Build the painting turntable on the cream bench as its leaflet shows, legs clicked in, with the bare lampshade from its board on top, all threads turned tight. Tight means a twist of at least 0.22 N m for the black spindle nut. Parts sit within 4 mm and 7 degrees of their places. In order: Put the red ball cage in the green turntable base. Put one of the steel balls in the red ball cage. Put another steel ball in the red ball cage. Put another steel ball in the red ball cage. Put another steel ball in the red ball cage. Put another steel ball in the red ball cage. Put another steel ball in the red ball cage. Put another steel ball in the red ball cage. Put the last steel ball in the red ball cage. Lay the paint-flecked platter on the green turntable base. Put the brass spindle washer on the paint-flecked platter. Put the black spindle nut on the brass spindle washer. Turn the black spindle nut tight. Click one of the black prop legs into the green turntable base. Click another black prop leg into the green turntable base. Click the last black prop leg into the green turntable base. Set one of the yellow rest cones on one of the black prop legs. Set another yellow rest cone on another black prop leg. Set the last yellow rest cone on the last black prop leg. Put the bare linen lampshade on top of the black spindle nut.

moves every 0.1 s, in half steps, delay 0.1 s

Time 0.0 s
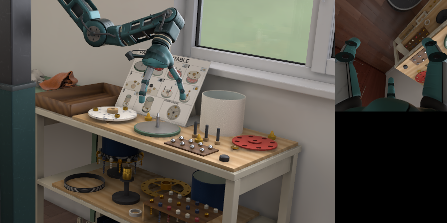C515 R498600685500600500550500586148t500416653i573542653m427542653e447559723

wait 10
B500500498
B500500494
B500500487
B500500479
B500500472
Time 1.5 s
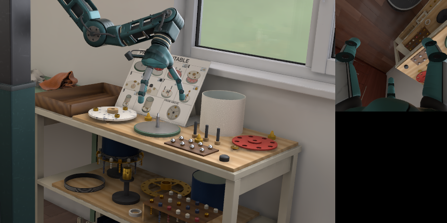C515 R498600683500600500552500586148t500416653i573542653m427542653e447559722

B500500466
R498500498 B500500460
B500500453
B500500448
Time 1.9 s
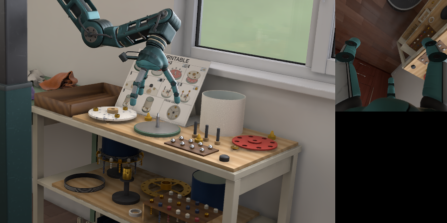C515 R493600673500600500559500580148t500416653i573542653m427542653e446559716

B500500443
B500500437
R500500498 B500500432
B500500429
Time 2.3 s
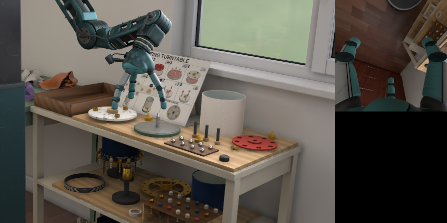C515 R483600655500600500572500570148t500416653i573542653m427542653e444559705

B500500425
B500500421
B500500418
B500500416
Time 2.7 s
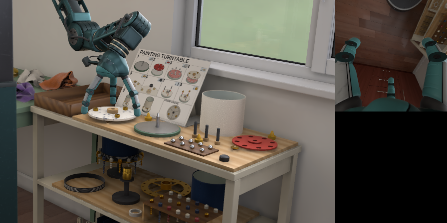C515 R462600633500600500587500550148t500416653i573542653m427542653e436558689

B500500413
B500500412
B500500411
B500500411
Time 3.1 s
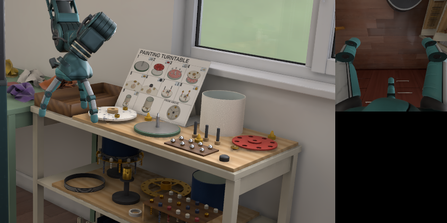C515 R436600616500600500596500527148t500416653i573542653m427542653e425558677

B500500411
B500500411
B500500413
B500500414
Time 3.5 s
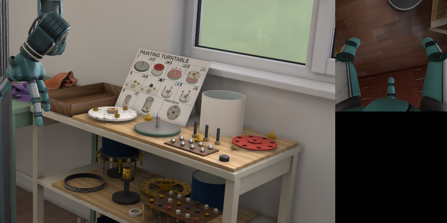C515 R410600606500600500600500505148t500416653i573542653m427542653e414558670

B500500418
B500500420
B500500423
B500500428
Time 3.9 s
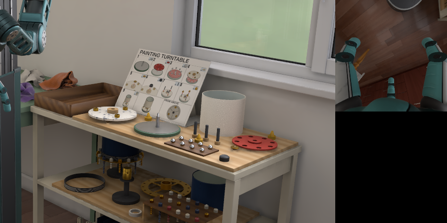C515 R377600603500600500597500478148t500416653i573542653m427542653e396558663

B500500432
B500500436
B500500441
B500500448
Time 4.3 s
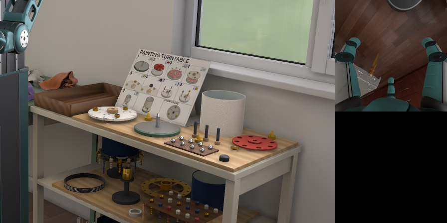C515 R353600607500600500591500459148t500416653i573542653m427542653e384558661

B500500453
B500500459
R502500500 B500500465
B500500472
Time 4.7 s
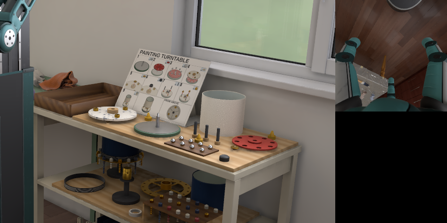C515 R338600611500600500585500448148t500416653i573542653m427542653e376558662

B500500478
R502498500 B500500485
B500500492
R502500500 B503500498
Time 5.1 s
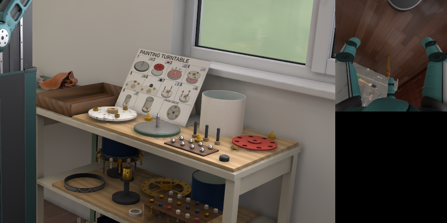C515 R332600614500600500582500443148t500416653i573542653m427542653e374558662

B511500500
B524500501
B537500500
B548500500
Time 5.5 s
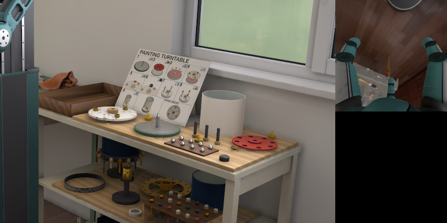C515 R336600611501600500582499443148t500416653i573542653m427542653e381559657

B556500500
B562500501
B566500501
B567500500
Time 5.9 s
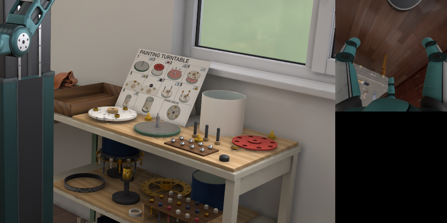C515 R354600599500600500582500443148t500416653i573542653m427542653e395559647

B565500500
B560500500
B553500500
B543500500
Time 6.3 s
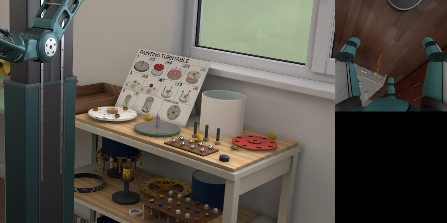C515 R378600581500600500582500443148t500416653i573542653m427542653e422559628

B532500500
B520500500
B508500501
B501500505
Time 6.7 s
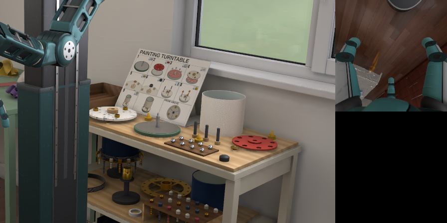C515 R388601575500600500582500443148t500416653i573542653m427542653e429559623

B500500513
B502500523
R504500498 B504500532
R508500497 B505500540
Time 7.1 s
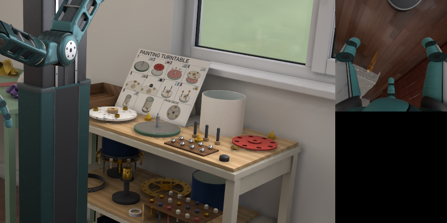C515 R391600573500600500584500445148t500416653i573542653m427542653e432559622

B506500547
B507500554
B508500561
B509501567
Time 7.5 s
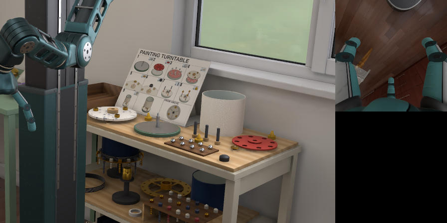C515 R412600566500600500591500459148t500416653i573542653m427542653e447559621

R502500500 B509501572
B510501576
R504500500 B510501580
B511501584
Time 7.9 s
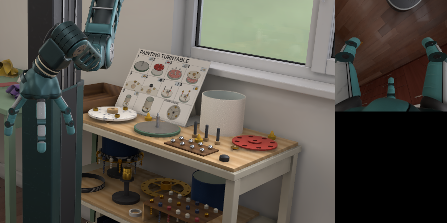C515 R438601561500600500597500476148t500416653i573542653m427542653e460559621

B511501585
R500498502 B511501586
B511501586
B511501586
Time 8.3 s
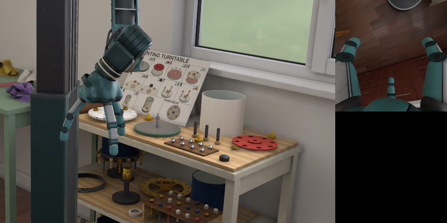C515 R477600564500600500600500504148t500416653i573542653m427542653e484559628

B510501584
B510501581
B510501578
B510501575
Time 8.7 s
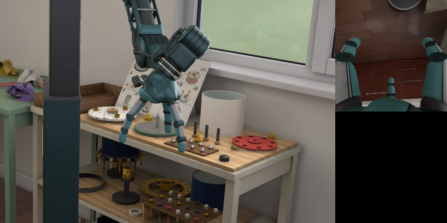C515 R510600575500600500596500528148t500416653i573542653m427542653e500559639

B509501570
B508501564
B507501557
R498500498 B506501550
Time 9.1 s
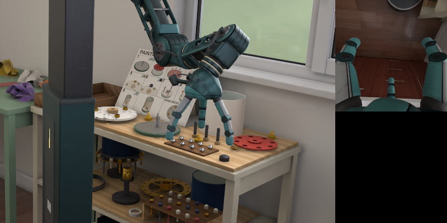C515 R531600588500600500590500544148t500416653i573542653m427542653e509559647

B505501542
B504501535
R498500500 B503501526
B502501518
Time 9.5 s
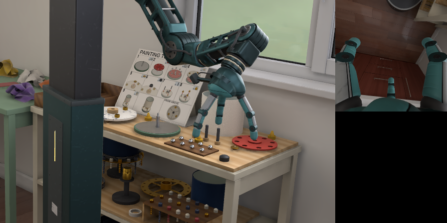C515 R546600600500600500583500556148t500416653i573542653m427542653e516559656

R496500498 B501501509
hold
hold
hold
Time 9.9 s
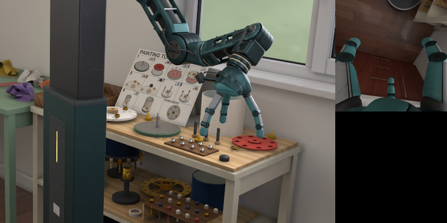C515 R548600602500600500581500558148t500416653i573542653m427542653e517559657

hold
hold
R505502516500494500500t500503500i497498500m503498500 B500500500
R510504535500486500500t500509500i493496500m507496500
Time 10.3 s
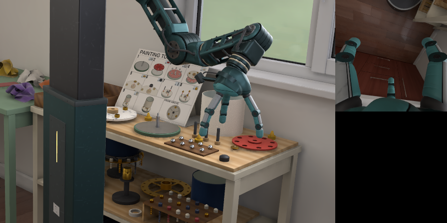C515 R548600602500600500581500558148t500416653i573542653m427542653e517559658

R516506559500476500500t500512500i490494500m510494500
R521508579500468500500t500510500i491495500m509495500
R524508592500462500500t500507500i491495500m509495500
R524508592500462500500t500505500i491495500m509495500
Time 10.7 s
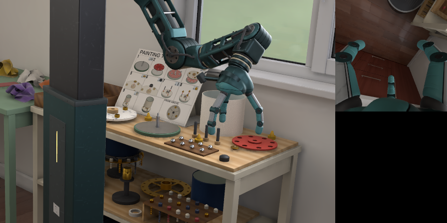C515 R552602615500600500569500573126t500429653i562536653m438536653e514566669

R526510590500462500500t500505500i491495500m509495500
R526510590502462500500t500506500i491495500m509495500
R526510590502462500500t500507500i491495500m509495500
R524510592500462500500t500508500i490494500m510494500
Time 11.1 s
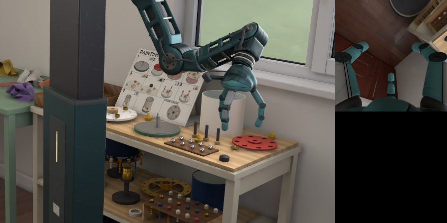C515 R557603632500600500549500587108t500434653i552530653m448530653e512571678

R524510592500460500500t500508500i490494500m510494500
R526508592502460500500t500508500i490494498m510494498
R526508592502462500500t500508499i490494492m510494492
R526510590502462500500t500508500i491495490m509495490
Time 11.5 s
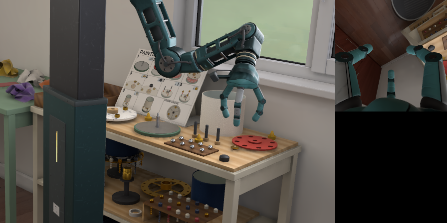C515 R563605653500600500519500598080t500446653i539523652m461523652e508575690

R526510590502462500500t500510498i496497493m505497493
R526510590500462500500t500512493i498499496m502499496
R524510592500462498500t500510492i500500499m500500499
R524510592502462498500t500505501i492496497m507496497
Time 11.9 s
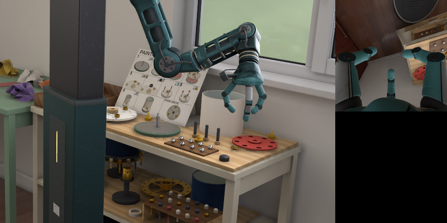C515 R568607670499600499495501600062t500457650i532519643m468518643e507576695

R526508592502462500500t500500501i500500499m500500499
R526510592502462500500t500503497i498499499m502499499
R526510590500462500500t500509494i493496497m507496497
R526510590500462500500t500501496i502501501m498501501
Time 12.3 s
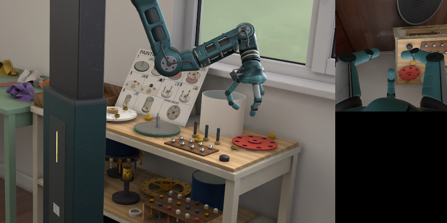C515 R574610691500600500465500593053t500463646i529517641m471517641e506576703

R526508592502462498500t500498498
R526508592502462498500t500496499
R525510590502462500500
R526510590502462500500
